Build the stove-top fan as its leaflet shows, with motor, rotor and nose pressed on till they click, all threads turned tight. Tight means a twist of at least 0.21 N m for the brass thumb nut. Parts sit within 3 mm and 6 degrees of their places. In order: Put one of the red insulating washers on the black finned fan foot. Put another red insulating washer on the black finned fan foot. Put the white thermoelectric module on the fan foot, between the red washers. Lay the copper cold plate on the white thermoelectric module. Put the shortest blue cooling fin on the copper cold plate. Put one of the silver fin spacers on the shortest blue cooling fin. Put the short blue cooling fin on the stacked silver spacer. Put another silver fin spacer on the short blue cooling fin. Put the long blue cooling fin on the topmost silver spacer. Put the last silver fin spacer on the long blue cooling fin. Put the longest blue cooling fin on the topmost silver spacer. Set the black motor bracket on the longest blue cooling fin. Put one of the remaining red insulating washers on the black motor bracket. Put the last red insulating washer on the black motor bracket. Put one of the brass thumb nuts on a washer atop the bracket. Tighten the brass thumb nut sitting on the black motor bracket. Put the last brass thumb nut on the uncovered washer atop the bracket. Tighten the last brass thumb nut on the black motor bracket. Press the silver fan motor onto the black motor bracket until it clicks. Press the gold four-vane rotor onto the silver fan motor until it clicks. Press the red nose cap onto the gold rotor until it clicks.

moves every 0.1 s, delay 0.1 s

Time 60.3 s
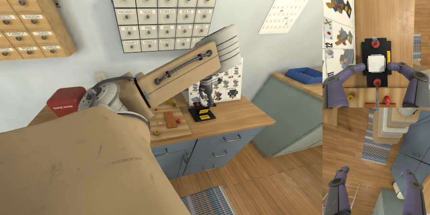C542 R581569217500600500457500590126t500426646i500574647e587498163 L567607377527596506523500403047t500532630i500469631e534523323 E565542

hold
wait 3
L498500498
hold
hold
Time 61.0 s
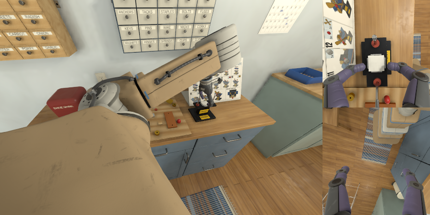C542 R581569217500600500457500590126t500426646i500574647e587498163 L566607377527596506523500403047t500532630i500469631e534523323 E565542

hold
Le497496503
L499501500e493489505
Le491485506
Le490484506
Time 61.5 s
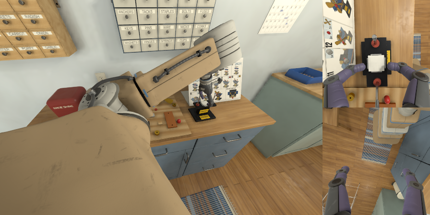C542 R581569217500600500457500590126t500426646i500574647e587498163 L566607377527596506523500403047t500532630i500469631e532521324 E565542

Lt500501502i500497503e488483507
L499493498500499500500t500505507i500494507
L498482497499497501500t500506507e491484500
L489477492495488501500
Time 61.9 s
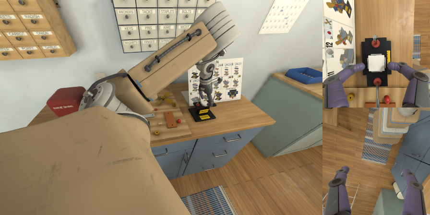C542 R581569217500600500457500590126t500426646i500574647e587498163 L566606377527596506523500403052t500534633i500465634e528514326 E565542

L476476486491477501500
L463493480490470501500
L454515475489466502500
L451524475491464503500e499491490
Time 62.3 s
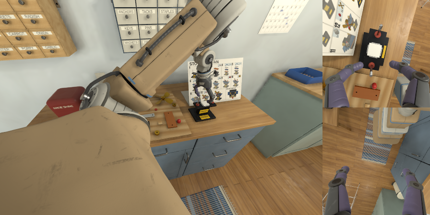C542 R581569217500600500457500590126t500426646i500574647e587498163 L557598371524597503551490415059t500538637i500462638e524504322 E565542

L452522477495463504500e501492486
L454514480500463505500e504492478
L454507481504463506500e507494470
L457500484508464506500e508495463
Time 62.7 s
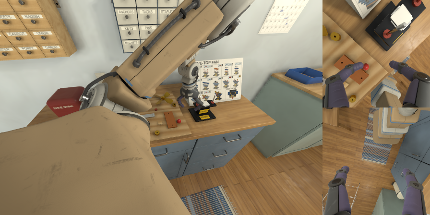C542 R582569217500600500457500590126t500426646i500574647e587498163 L537607362518598507588488455059t500538637i500462638e525501316 E565542

L460498487511466506500e508497460
L465509494509470506500e511507476
L471527502506475504500e516522500
L480534507503483503500e515526513
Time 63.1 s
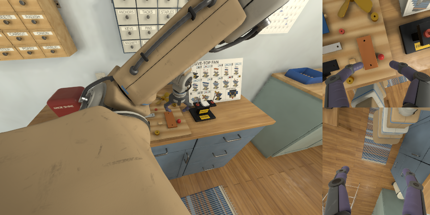C542 R582569217500600500457500590126t500426646i500574647e587498164 L519608358502597525600497503059t500538637i500463638e529500304 E565542

L490528507499493502500
L496516504
L498506500500500500500
hold
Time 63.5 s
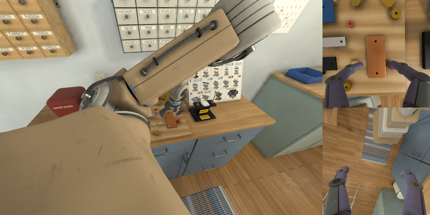C542 R582569217500600500457500590126t500426646i500574647e587498163 L513618360495597526598500518059t500538637i500463638e533509310 E565542

hold
hold
hold
hold
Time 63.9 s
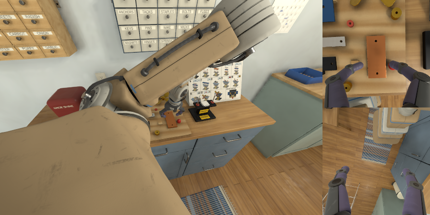C542 R582569217500600500457500590126t500426646i500574647e587498164 L513619360495596526598500518059t500538637i500463638e533510310 E565542

hold
L499509503
L499518506
L498522505499500500500
L499520503
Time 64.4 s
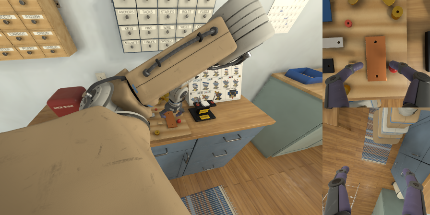C542 R582569217500600500457500590126t500426646i500574647e587498164 L514621361495596526598500518059t500538637i500463638e534513313 E565542

L499515502
L498510501e504509501
Le503505498
L498504499
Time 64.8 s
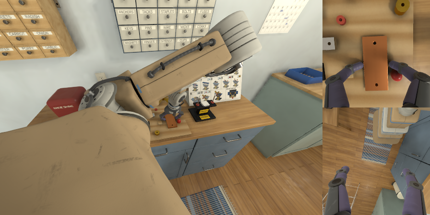C542 R582569217500600500457500590126t500426646i500574647e587498164 L513629363495597525598500518059t500538637i500463638e536519316 E565542

L499504499500500500500
Lt500500501
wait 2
L499506499t500496496i500505493
L499507499t500495493
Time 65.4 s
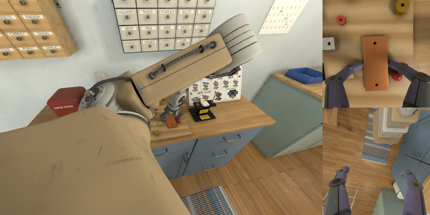C542 R582569217500600500457500590126t500426646i500574647e587498164 L513629363496597526598500518059t500538637i500463637e536519316 E565542

L498507499i500504496
Lt500496497i500500503
Lt500498502i500503500
Lt500495504i500513497
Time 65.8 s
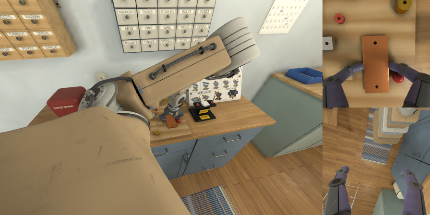C542 R582569217500600500457500590126t500426646i500574647e587498164 L513630363495597525598500518052t500534630i500465632e536521316 E565542

Lt500488501i500522491
L499502499t500482497i500528487
L499499499t500485497i500523491
L499494499t500485494i500523490
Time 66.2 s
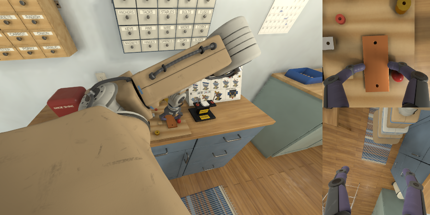C542 R582569217500600500457500590126t500426646i500574647e587498164 L513630363496597526598500518049t500533634i500468631e536520316 E565542

L499489500
L499486500t500485493i500523489
L500478500499504499500t500484492i500523489
L503468503499509498500
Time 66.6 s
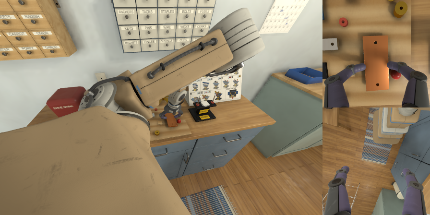C542 R582569217500600500457500590126t500426646i500574647e587498163 L513626362495597525598500518047t500533634i500469631e535517314 E565542

L510457512499517499500t500482491i500525488
L520450522499525500500e478464497
L529451529500531502500e479471500
L535456531501533502500e484482504
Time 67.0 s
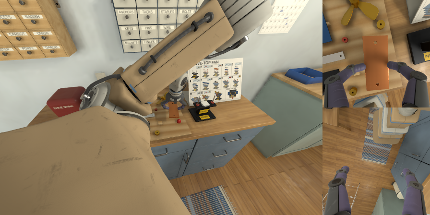C542 R582569217500600500457500590126t500426646i500574647e587498163 L519609368503597524600499493047t500532634i500469631e528503313 E565542

L542459528501535502500e488490507
L546461522501535502500e490494511
L552462513500536501500e490495513
L554466503499537499500
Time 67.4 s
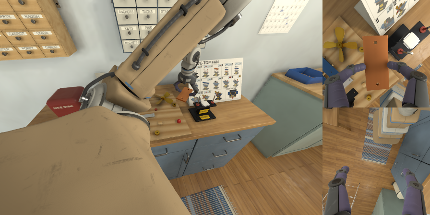C542 R582569217500600500457500590126t500426646i500574647e587498163 L537591380511597520583502444046t500532634i500469631e523498315 E565542

L555474493498536498500
L553484486498534497500e501513519
L538503487500528496500
L521520491501521495500
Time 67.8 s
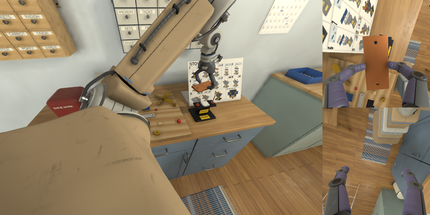C542 R582569217500600500457500590126t500426646i500574647e587498163 L561580379520598509542500409046t500532634i500469631e521500322 E565542

L508521495501511496500
L501513497500504498500t500482490i500524489e507512502
L499506498
hold
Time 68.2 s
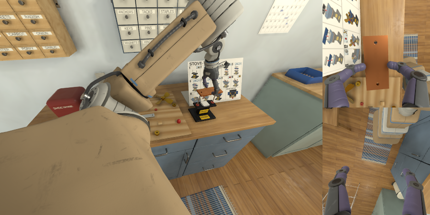C542 R581569217500600500457500590126t500426646i500574647e587498163 L567587377525597505522499403046t500532634i500469631e525506324 E565542

hold
hold
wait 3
L498500498
L498503498498500501500
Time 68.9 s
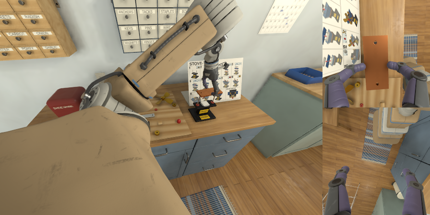C542 R581569217500600500457500590126t500426646i500574647e587498163 L567588377526597505522499403047t500532634i500469632e525507324 E565542

L498504498497500502500
L498504499497500501500
L498504499
L498504498
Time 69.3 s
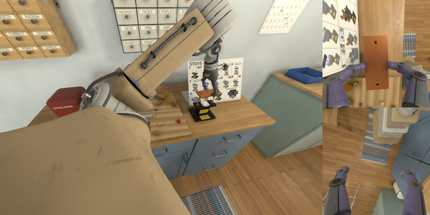C542 R581569217500600500457500590126t500426646i500574647e587498163 L566589377524597501522496403047t500532634i500469632e524509327 E565542

L499502498
L498501498
Lt500482490i500525490
L498500498
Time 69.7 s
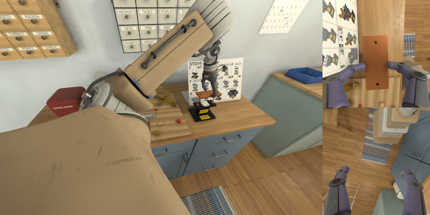C542 R581569217500600500457500590126t500426646i500574647e587498163 L566591377524597501523495403047t500532634i500469632e525510328 E565542

L499500497
L499500497500501501500
L500500498
L500500499500500500500i500527488
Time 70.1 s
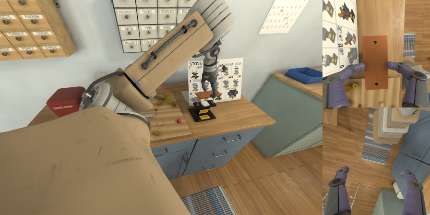C542 R581569217500600500457500590126t500426646i500574647e587498163 L566591376524597501522496403047t500531633i500468633e525510328 E565542

L500500499500499499500
L499500500
L498500499
L497500499501502500500
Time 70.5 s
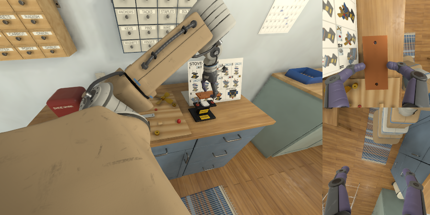C542 R581569217500600500457500590126t500426646i500574647e587498163 L567592377524597501523495403047t500531633i500468633e525510328 E565542

L498501499
L498502498500500500500
hold
hold
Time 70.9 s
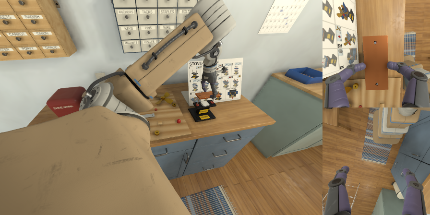C542 R581569217500600500457500590126t500426646i500574647e587498163 L566593377523597501521496402047t500532633i500468633e525511328 E565542

hold
hold
hold
L499505498503500500500
L499512498505500499500
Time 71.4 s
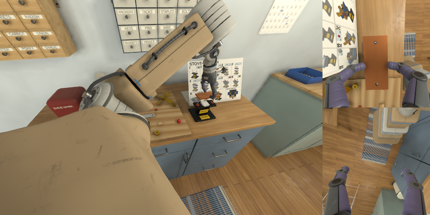C542 R581569217500600500457500590126t500426646i500574647e587498163 L566593377524597501522496403047t500532633i500468633e525511328 E565542

L499518497504500499500
L499521498
L499521499
L499519499
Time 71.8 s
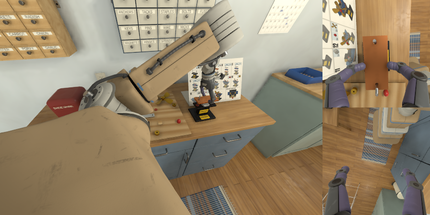C542 R581569217500600500457500590126t500426646i500574647e587498163 L566602377524597506522500402047t500532633i500468634e529514324 E565542

L499512498
L499507498
L499503498
hold
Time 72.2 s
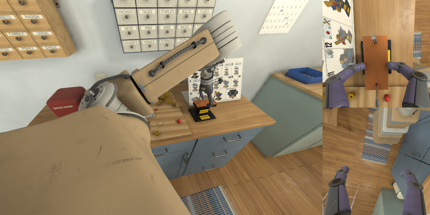C542 R581569217500600500457500590126t500426646i500574647e587498163 L566607376524597506522500402047t500532633i500468634e531518325 E565542

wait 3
L499501498t500491496i500514495
Lt500501500i500501500
L499500498t500502503i500498503
Lt500503505i500497505
hold
Lt500501502
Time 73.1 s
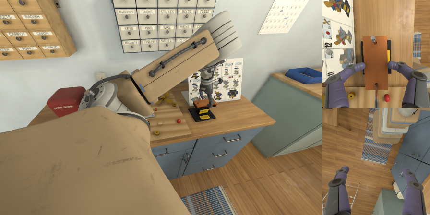C542 R582569217500600500457500590126t500426646i500574647e587498163 L567607377524597506522500402052t500534637i500465637e531518325 E565542

hold
L499501499
hold
L499500499t500501500
L499499499
L499498499i500502500
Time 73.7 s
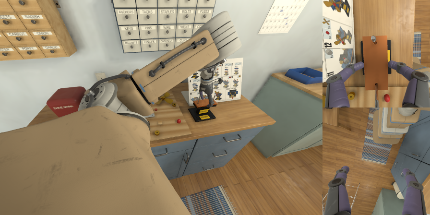C542 R581569217500600500457500590126t500426646i500574647e587498163 L567607377524597506522500402054t500535638i500464639e531518325 E565542

L499496499
L499494498i500501500
L499494498i500500499
L498497499t500501500i500498499
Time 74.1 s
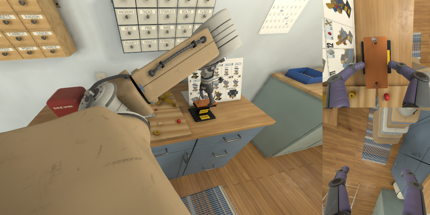C542 R581569217500600500457500590126t500426646i500574647e587498163 L567605376525597506522500402053t500536638i500465639e531517325 E565542

Lt500502500
Li500498500
hold
Lt500503501i500497501
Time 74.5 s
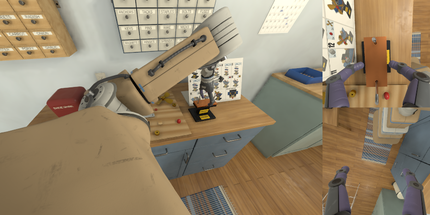C542 R582569217500600500457500590126t500426646i500574647e587498163 L566604377524597506522500402057t500537638i500464638e530517325 E565542

Lt500511506i500489506
Lt500524509i500476509
Lt500530506i500469507
Lt500521503i500479504
Lt500510500i500486500
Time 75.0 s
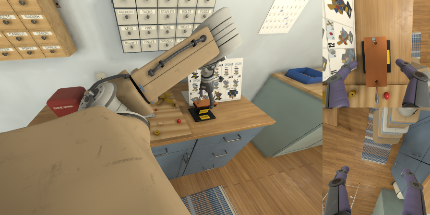C542 R581569217500600500457500590126t500426646i500574647e587498163 L566604377524597506522500402105t500561647i500440647e530517325 E565542

Lt500506499
hold
hold
hold
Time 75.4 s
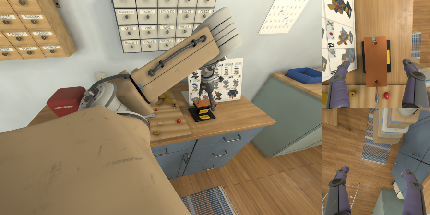C542 R581569217500600500457500590126t500426646i500574647e587498163 L566604377524597506522500402126t500574646i500426647e530517325 E565542

L496491498500496501500t500488500i500512500
L488483498500490502500t500487500e495483494
L469486496499482503500t500488500i500510499
L449495494498476504500t500492500i500510499
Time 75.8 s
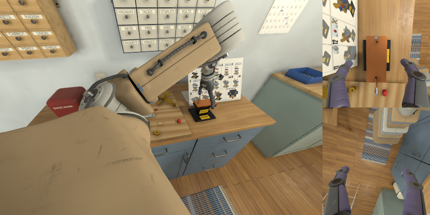C542 R581569217500600500457500590126t500426646i500574647e587498163 L564601376523597507529500404113t500565646i500436647e530513323 E565542

L438503496498473504500t500494500i500511500
L435508499499473503500t500495500i500512500
L432510503499474503500t500495500i500512500e493492504
L432510506500476503500t500493500i500512500
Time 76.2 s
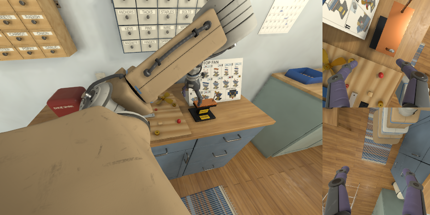C542 R582569217500600500457500590126t500426646i500574647e587498164 L540601376515598512563500422091t500556646i500448647e529508318 E565542

L432509509500476502500t500492500i500512500
L432508511501476502500t500492500i500505500
L433506513502477502500t500492500i500505500
L434506513502478501500t500492500e477498529
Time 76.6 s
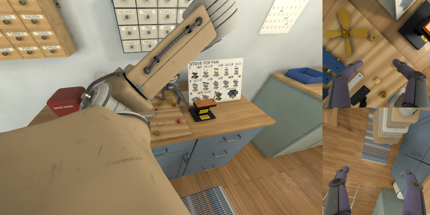C542 R582569217500600500457500590126t500426646i500574647e587498163 L510604380507598517586502449070t500547646i500461647e524506326 E565542

L434505514502479500500t500492500
L434505516503479500500t500497500i500511499
L435505517504480500500t500498500i500501500
L435506518504479500500t500499500
